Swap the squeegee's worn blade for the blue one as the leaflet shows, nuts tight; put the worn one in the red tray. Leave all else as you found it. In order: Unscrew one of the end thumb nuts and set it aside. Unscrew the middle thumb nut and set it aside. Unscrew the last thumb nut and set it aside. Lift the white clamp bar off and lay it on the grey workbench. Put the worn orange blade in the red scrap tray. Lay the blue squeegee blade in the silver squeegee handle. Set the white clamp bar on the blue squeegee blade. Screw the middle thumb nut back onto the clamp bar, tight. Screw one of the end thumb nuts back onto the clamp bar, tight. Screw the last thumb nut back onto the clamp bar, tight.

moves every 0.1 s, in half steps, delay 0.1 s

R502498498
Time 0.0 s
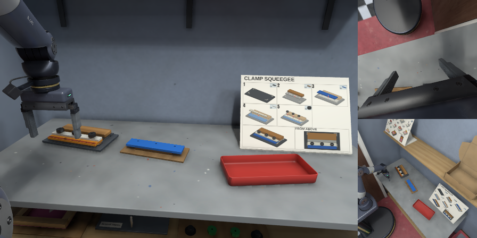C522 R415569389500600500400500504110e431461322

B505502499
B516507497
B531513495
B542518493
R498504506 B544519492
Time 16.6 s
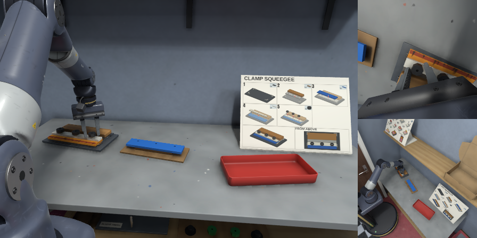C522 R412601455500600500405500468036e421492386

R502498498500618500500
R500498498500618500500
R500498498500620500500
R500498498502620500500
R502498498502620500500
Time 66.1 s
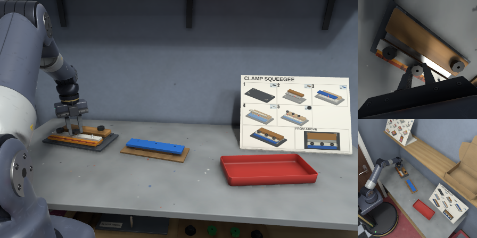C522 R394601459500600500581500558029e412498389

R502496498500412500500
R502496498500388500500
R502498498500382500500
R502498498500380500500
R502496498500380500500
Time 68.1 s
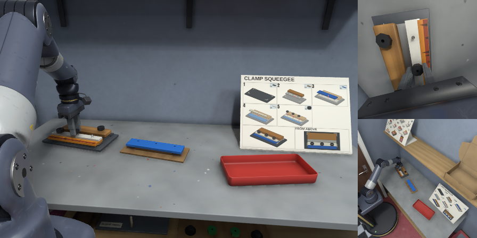C522 R394600459500600500503500400029e412498389

R500498498500382500500
R500498498500380500500
R502496498500382500500
R502494498500408500500
R502494498500444500500
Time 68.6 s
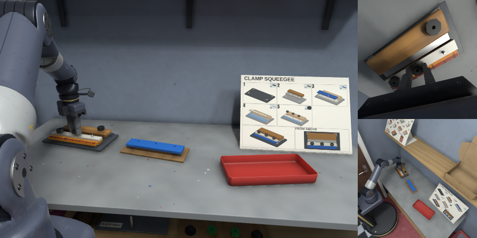C522 R394600459500600500591500458029e412498389

R502496498500472500500
hold
hold
hold
R500484498500508500500
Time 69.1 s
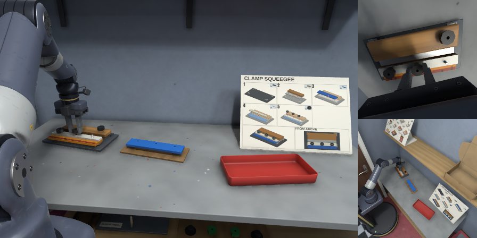C522 R394600460500600500599500484029e412498389

R502472502500518502500
R504478508502546502500
R505492512500578500500
R505498516500596500500
R507498518500602500500
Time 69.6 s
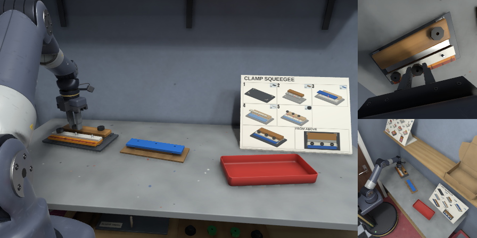C522 R394596461500600500588500452029e412498389

R507498518500604500500
R507500518500606500500
R507498518502604500500
R507498518502604500500
R507498518500604500500
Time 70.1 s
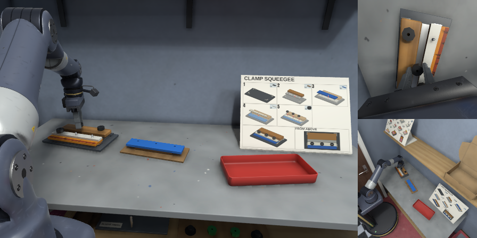C522 R396596467500600500511500401029e413502391

R507498518500604500500
R507498516500604500500
R507498516500602500500
R505504516500590500500
R505510512502570500500
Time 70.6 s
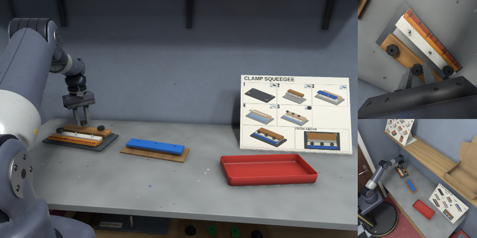C522 R397596472500600500424500435029e414508394

R504516506502542500500
R502518500500514500500
R500516498500502500500
R502508498500500500512
hold
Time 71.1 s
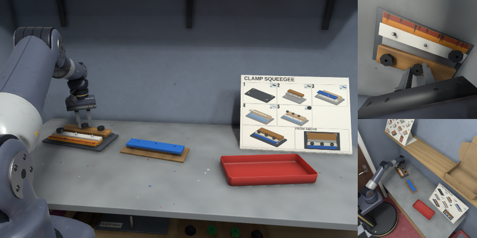C522 R397600474500600500407500464029e414512396

hold
hold
hold
hold
R500478498500502500500
R498460496500510500500
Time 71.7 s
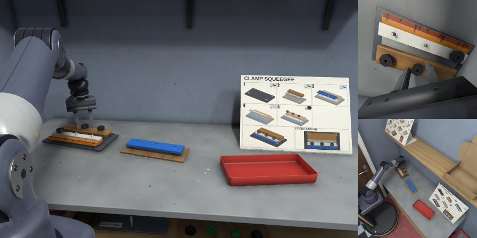C522 R398601474500600500407500464041e414512396

R488464491502546500500
R477484487502582500500
R469496485500604500500
R467496484500612500500
R469498485500614500500
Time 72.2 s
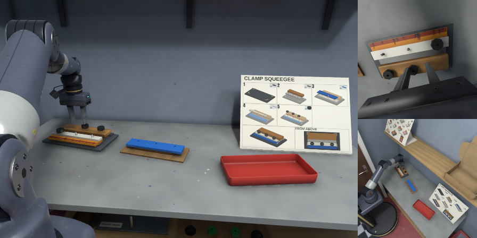C522 R392595472501600500403501526041e412508394

R469498483502612500500
R469498483502614500500
R469496485502614500500
R469500485500612502500
R469500483500612502500
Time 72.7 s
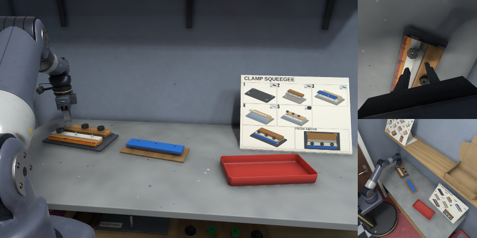C522 R383595468501600500475500597041e407506392

R471498485500606500500
R473496487502598500500
R480498489502574500500
R486498491500548500500
R494498494500524500500
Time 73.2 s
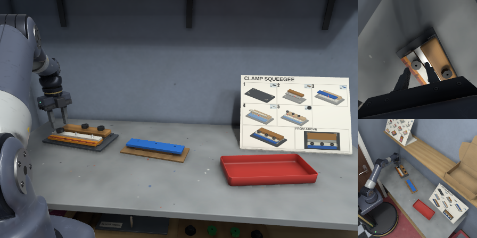C522 R376595464500600500555500583041e403505390

hold
R502496498
hold
R502500498500500500496
R504514498
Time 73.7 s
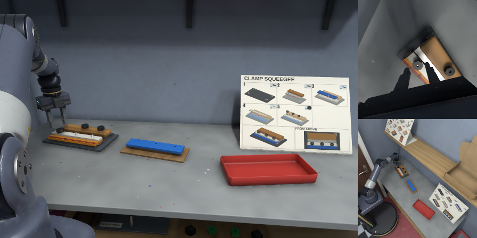C522 R375595464500600500561500579041e403505390

R504526500500498500500
R502530500
R502522498500498502488
R502510496
R502502498
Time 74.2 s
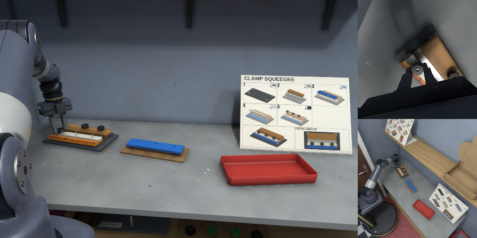C522 R375601464500600500560500580029e402508391

hold
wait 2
R502502498500454500500
R502502498500406500500
R502502498500384500500
R502502498500382500500
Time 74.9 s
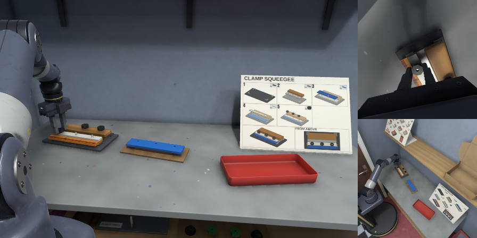C522 R375601464500600500531500595029e403508391

R502502498500382500500
R504502498500384500500
R504502498500382500500
R502502500500384500500
R502502500500384500500
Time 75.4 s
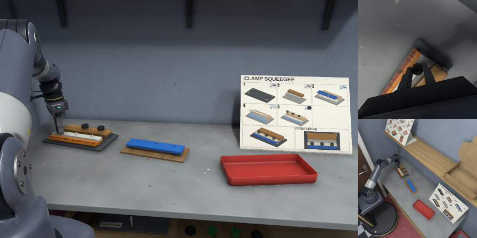C522 R375601464500600500430500572029e402508391

R502502500500384500500
R502502500500382500500
R502502500500384500500
R502502500500382500500
R502502500500384500500
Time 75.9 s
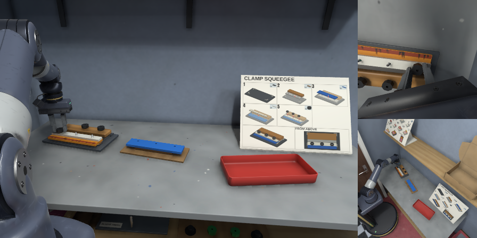C522 R376601464500600500404500473029e403508391

R502502500500384500500
R502502500500382500500
R500502498500384500500
R500502498500382500500
R500502498500384500500
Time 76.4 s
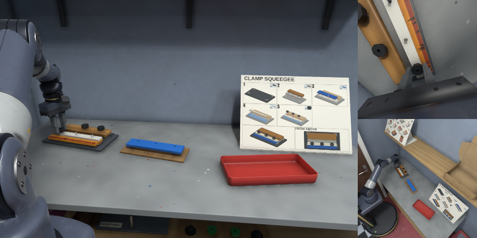C522 R376601464500600500478500402029e403508391

R500502498500386500500
R500502498500384500500
R500502498500384500500
R500502498500382500500
R500502498500388500500
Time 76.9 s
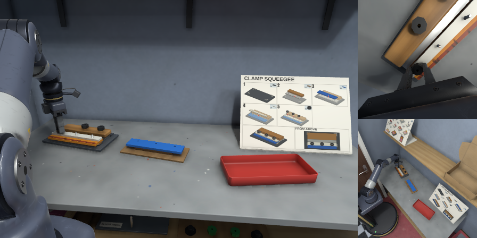C522 R376601464500600500576500435029e403508391

R502502496500416500500
R502502496500450500500
R502502496498476500500
hold
R502502496500498500500
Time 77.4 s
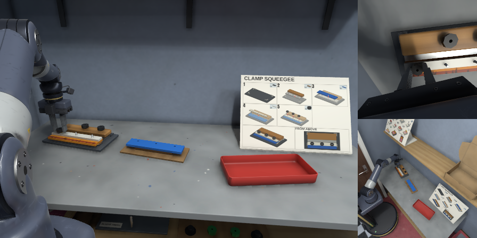C522 R376601464500600500600500493029e403508391

hold
hold
R502498498
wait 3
R502498498500500500510
R502498498500500500507
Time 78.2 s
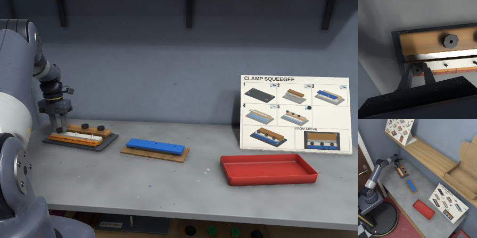C522 R376601464500600500600500494029e403508391

hold
hold
R502498498500504500500
R500498498500540500500
R500500496500586500500
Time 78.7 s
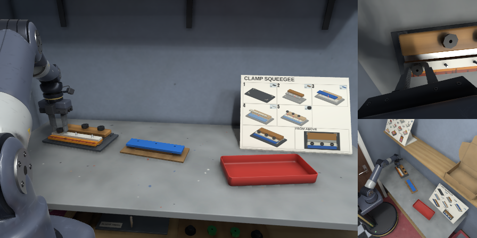C522 R376601465500600500599500489036e403508391

R502502496500612500500
R502500498500618500500
R502498498500622500500
R500498498500620500500
R502498498502620500500
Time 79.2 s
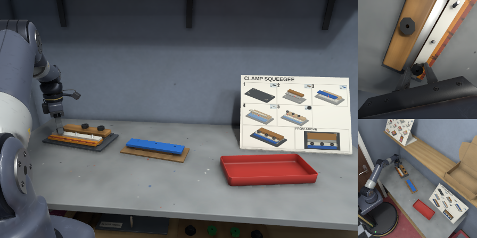C522 R376601464500600500540500408036e403508391

R502498498502618500500
R502496498500618500500
R502498498500620500500
R502498498500620500500
R500498498500620500500
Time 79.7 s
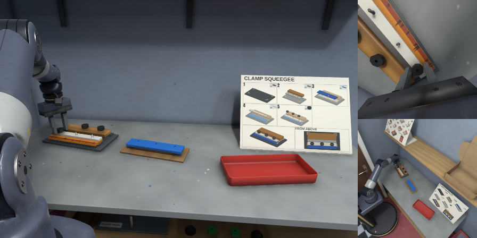C522 R376601464500600500436500424036e402508391

R500498498500620500500
R502498498500618500500
R502498498500618500500
R502498498502622500500
R502498498502618500500
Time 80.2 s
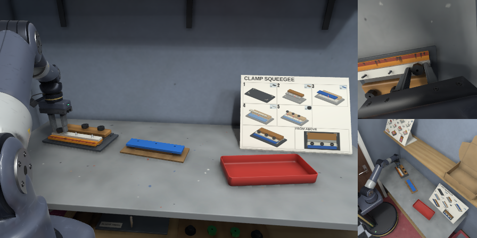C522 R376601464500600500403501525036e402508392

R502498498500620500500
R502498498500620500500
R502498498502618500500
R500498498502622500500
R500498498500620500500
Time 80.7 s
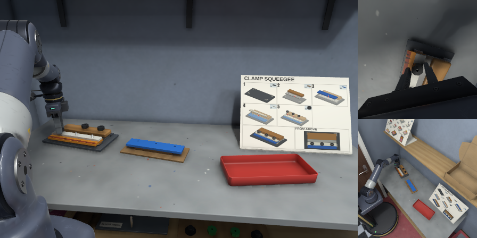C522 R376601464500600500479500598036e402508391

R502498498500620500500
R502498498502616500500
R502498498502592500500
R502498498500560500489
R502498498500528500500
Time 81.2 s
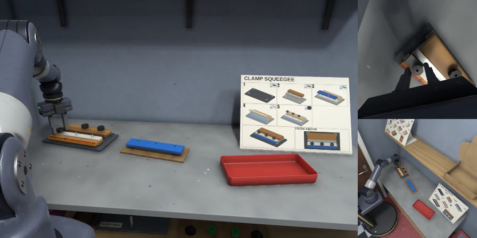C522 R376601464500600500569500572035e403508391

hold
hold
R502498498500498500500
R502498498500460500495
R502498498500412500500
R502498498500386500500
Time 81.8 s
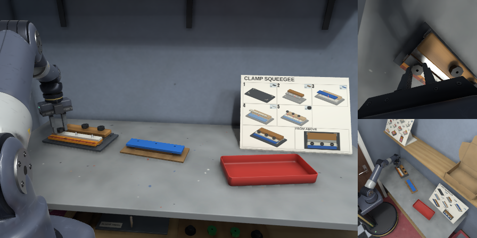C522 R376601464500600500567500574029e403508392

R502498498500382500500
R502498498500382500500
R502498498500380500500
R502498498498380500500
R502498498498382500500
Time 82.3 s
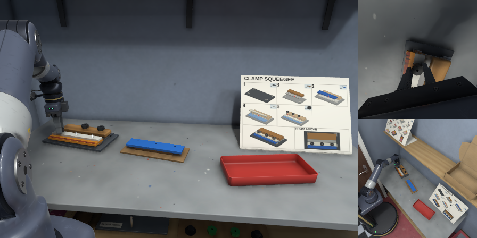C522 R376601464500600500464500593029e402508391

R502498496498378500500
R502498496498378500500
R502498496498380500500
R502498498500380500500
R502498498500380500500
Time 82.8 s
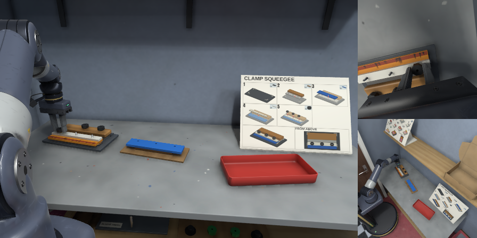C522 R376601464500600500400500509029e402508391

R502498498500378500500
R502498498500378500500
R502498498500382500500
R502498498500380500500
R502498498500380500500
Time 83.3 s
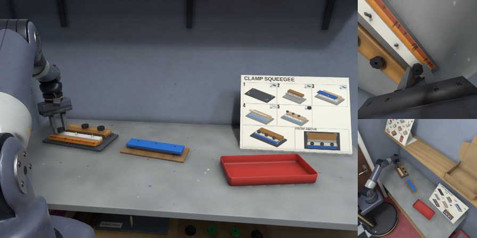C522 R376601464500600500448500415029e403508391

R502498498500380500500
R502498498500382500500
R502498498500382498500
R502498498500380498500
R502498498498382500500
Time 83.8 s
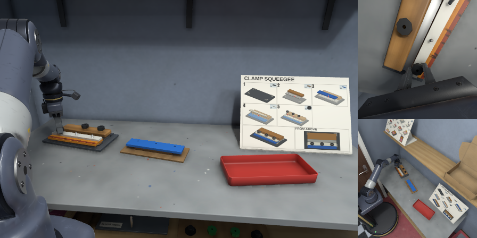C522 R376601464500600501554501416029e403508391

R502498498498384500500
R502498498500408500500
R502498498500442500500
R502498498500472500500
hold
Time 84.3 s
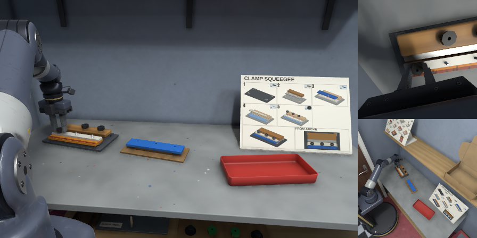C522 R376601464500600500599500490029e403508391

hold
R502498498500500500510
R502498498500500500507
R502498498500504500500
R502498498502540500500
